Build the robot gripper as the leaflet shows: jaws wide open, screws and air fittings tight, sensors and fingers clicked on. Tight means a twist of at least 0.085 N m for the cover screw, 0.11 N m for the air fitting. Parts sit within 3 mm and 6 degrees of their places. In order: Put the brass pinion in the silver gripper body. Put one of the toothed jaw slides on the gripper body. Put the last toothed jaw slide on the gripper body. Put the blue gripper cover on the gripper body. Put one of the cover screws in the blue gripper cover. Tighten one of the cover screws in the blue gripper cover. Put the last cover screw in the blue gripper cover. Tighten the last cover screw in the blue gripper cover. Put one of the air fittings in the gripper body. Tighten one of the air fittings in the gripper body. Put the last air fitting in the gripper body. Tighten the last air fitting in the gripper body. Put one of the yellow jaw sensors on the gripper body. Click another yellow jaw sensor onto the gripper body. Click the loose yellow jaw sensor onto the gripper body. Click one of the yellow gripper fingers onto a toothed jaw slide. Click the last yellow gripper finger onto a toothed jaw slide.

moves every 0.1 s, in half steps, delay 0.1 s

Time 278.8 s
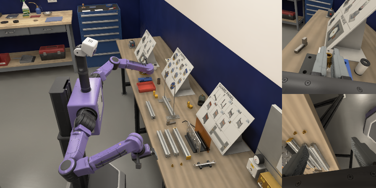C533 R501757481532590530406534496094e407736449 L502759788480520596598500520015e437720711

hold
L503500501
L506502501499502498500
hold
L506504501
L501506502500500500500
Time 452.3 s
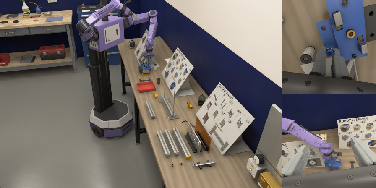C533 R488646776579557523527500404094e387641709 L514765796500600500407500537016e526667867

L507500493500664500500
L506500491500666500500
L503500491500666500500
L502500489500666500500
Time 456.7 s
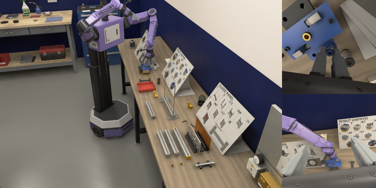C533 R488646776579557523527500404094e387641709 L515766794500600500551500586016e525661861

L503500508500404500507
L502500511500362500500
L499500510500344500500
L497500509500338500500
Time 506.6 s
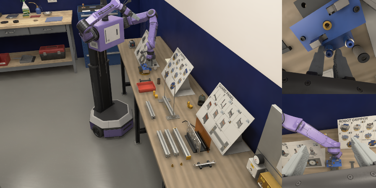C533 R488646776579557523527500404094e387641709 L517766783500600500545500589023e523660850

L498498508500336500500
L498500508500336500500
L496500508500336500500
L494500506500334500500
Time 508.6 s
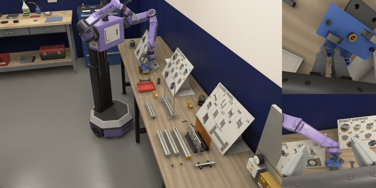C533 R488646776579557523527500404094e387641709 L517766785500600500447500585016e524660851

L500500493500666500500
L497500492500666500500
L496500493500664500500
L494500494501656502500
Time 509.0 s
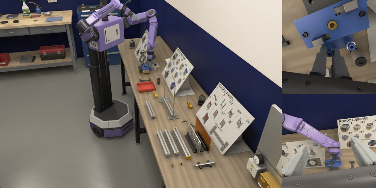C533 R488646776579557523527500404094e387641709 L517766783501600500532500595016e523660850

L495500496501616502500
L497500499501562502510
L501500502500482500507
L502500503500414500500e499496503
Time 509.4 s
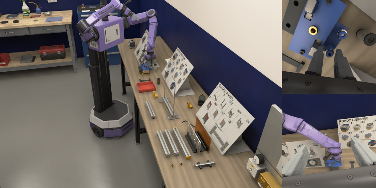C533 R488646776579557523527500404094e387641709 L516766783500600500585500553026e523660849

L503498505500368500500
L504498507500346500500
L503500508500338500500
L501500509500336500500
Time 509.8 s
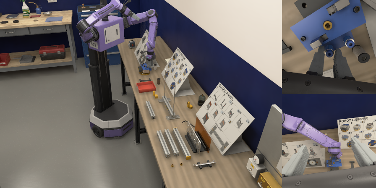C533 R488646776579557523527500404094e388641709 L517766783500600500536500593023e523660850

L498500508500336500500
L498500508500336500500
L496500508500336500500
L494500506500334500500
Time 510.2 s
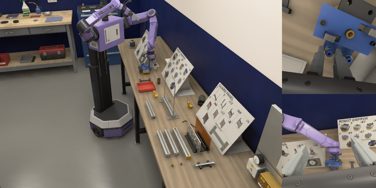C533 R488646776579557523527500404094e388641709 L517766785500600500451500587023e524661851

L493500504500334500500e501498504
L492500503502334499500e500498500
L491500501502336499500
L492500498502344499500
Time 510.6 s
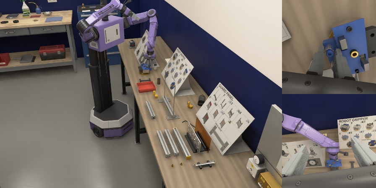C533 R488646776579557523527500404094e388641709 L516766785499600500402499518023e524661852

L494500499499384498500
L497500499499438498476
L501500502500518500500
L504500502500586500500
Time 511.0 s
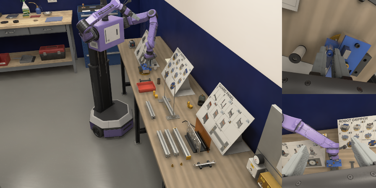C533 R488646776579557523527500404094e387641709 L515766785500600500408500461017e524661852

L506500501500632500500
L507500500500654500500
L508500497500662500500
L508500497500664500500
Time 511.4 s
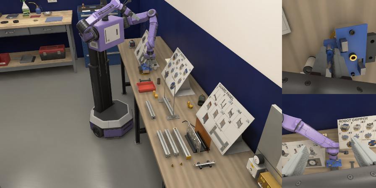C533 R488646776579557523527500404094e387641709 L516766785500600500403500525016e524661852

L507500496500664500500
L506500494500664500500
L503500493500664500500
L502500492500666500500
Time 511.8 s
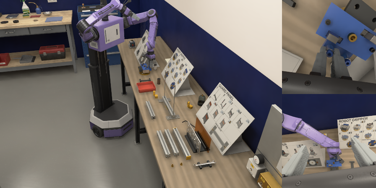C533 R488646776579557523527500404094e387641709 L517766785500600500457500590016e524661851

L500500493500666500500
L497500492500666500500
L496500493500666500500
L494500494500656500500
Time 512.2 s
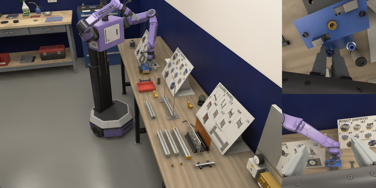C533 R488646776579557523527500404094e387641709 L517766783500600500542500591016e523660850

L495500496500616500500
L496500498500568500500
hold
hold
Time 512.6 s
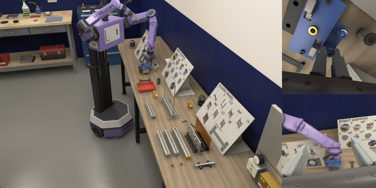C533 R488646776579557523527500404094e387641709 L516766783500600500585500553016e523660849

hold
hold
L501498502500452500510e498496497
L503498505500404500507
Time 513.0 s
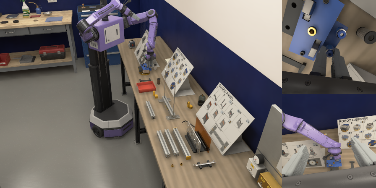C533 R488646776579557523527500404094e387641709 L516766783500600500587500550016e523660849

L504498507500362500500
L504500507500344500500
L503500508500338500500
L501500509500336500500
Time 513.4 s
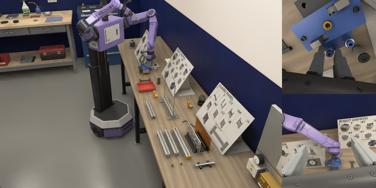C533 R488646776579557523527500404094e387641709 L517766783500600500536500593023e523660850

L498500508500336500500
L498500508500334500500e502500506
L496500508500334500500
L494500506500334500500
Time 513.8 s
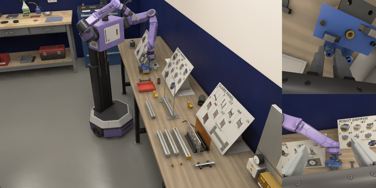C533 R488646776579557523527500404094e387641709 L517766785500600500451500587023e524661851

L493500504500336500500
L492500503500336500500
L493500500500336500500
L493500500500342500500
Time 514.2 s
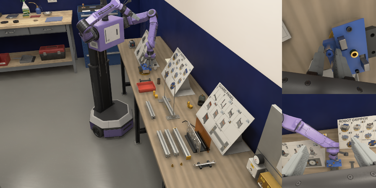C533 R488646776579557523527500404094e387641709 L516766785500600500402500518023e524661852

L494500499500384500500
L496500501500438500477
L500500500500518500500
L504500502500586500500
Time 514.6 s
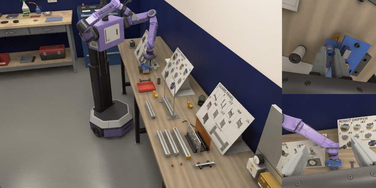C533 R488646776579557523527500404094e387641709 L515766785499600500407499462017e524662853

L506500501500632500500
L507500500500654500500
L508500497500662500500
L508500497500664500500
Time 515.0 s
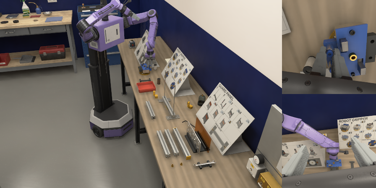C533 R488646776579557523527500404094e387641709 L516766785500600500403500525016e524661852

L507500496500664500500
L506500494500664500500
L503500493500664500500
L502500492500666500500
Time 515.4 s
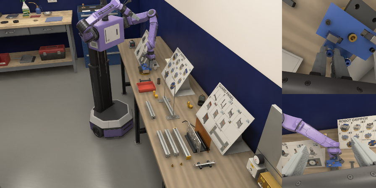C533 R488646776579557523527500404094e387641709 L517766784500600500457500590016e524661851

L500500493500666500500e494492487
L497500492500666500500
L496500493500666500500
L494500494500656500500
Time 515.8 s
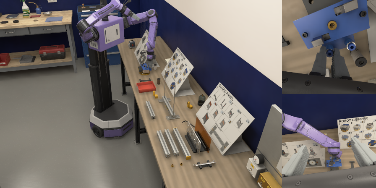C533 R488646776579557523527500404094e387641709 L517766783500600500532500595016e523660850

L495500496500616500500
L497500499500560500510
L501500502500482500507
L502500503500414500500
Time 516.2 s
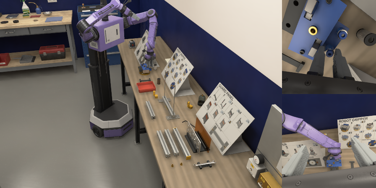C533 R488646776579557523527500404094e388641709 L516766783501600500584500554022e523660849

L503500505500368500500
L504500507500346500500
L503500508500340500500e502500506
L501500509500336500500e501498504
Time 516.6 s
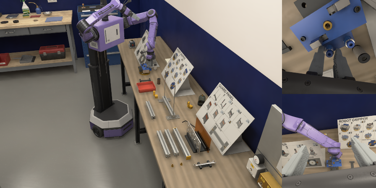C533 R488646776579557523527500404094e388641709 L517766783501600500545500589023e523660850

L498500508500336500500
L498500508500334500500
L496500508500336500500
L494500506500334500500
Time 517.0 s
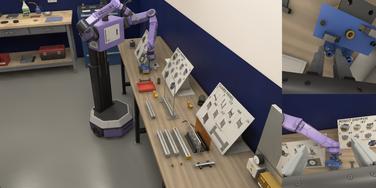C533 R488646776579557523527500404094e387641709 L517766785500600501451500587023e523660851

L493500504500336500500
L492498503499334498500
L493498500499336498500
L493498500500342500500
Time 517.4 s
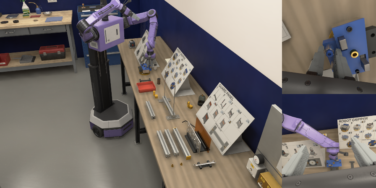C533 R488646776579557523527500404094e387641709 L516766785500600500402500518023e524661852

L494500499500384500500
L497500499500438500476
L500500500500518500500
L504500502500586500500
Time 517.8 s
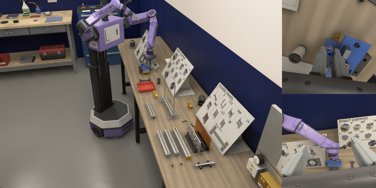C533 R488646776579557523527500404094e387641709 L515766785500600500408500462017e524662853

L506500501500632500500
L507500500500654500500
L508500497500662500500
L507500496500664500500e495490489
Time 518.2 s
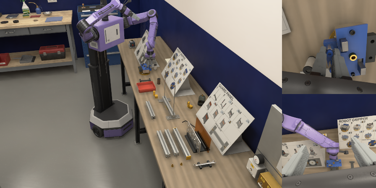C533 R488646776579557523527500404094e387641709 L516766785500600500403500525016e524661852

L507500496500664500500
L506500494500664500500
L503500493500666500500
L502500492500666500500
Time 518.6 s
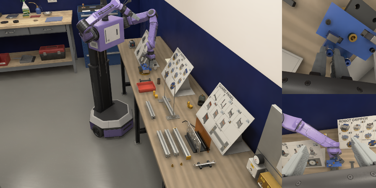C533 R488646776579557523527500404094e387641709 L517766785500600500456500590017e524660851

L499500491500668500500
L497500492500666500500
L496500493500666500500
L494500494500658500500
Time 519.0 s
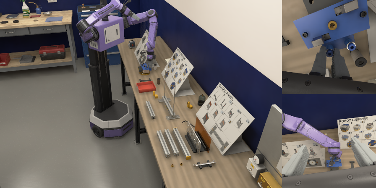C533 R488646776579557523527500404094e387641709 L517766783500600500542500591017e523660850

L495500496500618500500
hold
L499500498500532500500
hold
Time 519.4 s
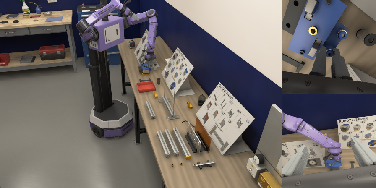C533 R488646776579557523527500404094e387641709 L516766783500600500584500554017e523660849

hold
hold
hold
L501500502500452500510
L505500504500404500507
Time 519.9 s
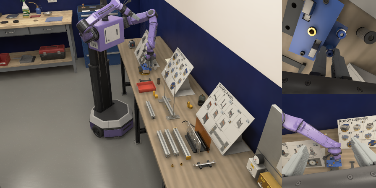C533 R488646776579557523527500404094e387641709 L516766783500600500587500549016e523660849

L504500507500362500500e501498504
L504500507500344500500e501498504
L503500508500338500500e501498504
L501500509500336500500
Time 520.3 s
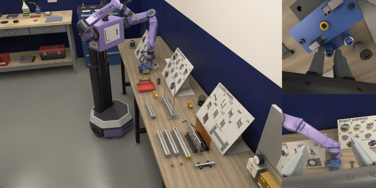C533 R488646776579557523527500404094e387641709 L517766783500600500546500589023e523660849

L498500508500334500500
L498500508500334500500
L496500508500334500500
L494500506500336500500
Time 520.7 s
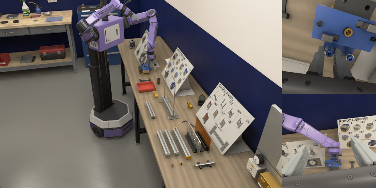C533 R488646776579557523527500404094e387641709 L517766784500600500461500592023e524660851

L493500504500336500500
L492500503500336500500
L491500501500334500500
L491500501500342500500e500500500
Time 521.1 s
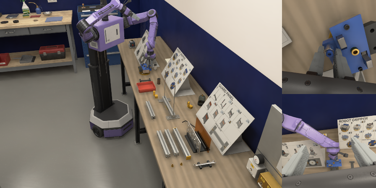C533 R488646776579557523527500404094e387641709 L516766785500600500408500539023e524661852

L494500499500384500500e499498498
L497500499500440500477
L500500500500518500500
L504500502500586500500
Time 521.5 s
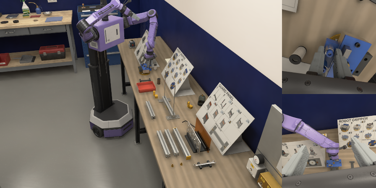C533 R488646776579557523527500404094e387641709 L515766785499600500407499462017e524661852

L507500500500632500500
L507500500500654500500
L508498497500662500500
L507498496500664500500
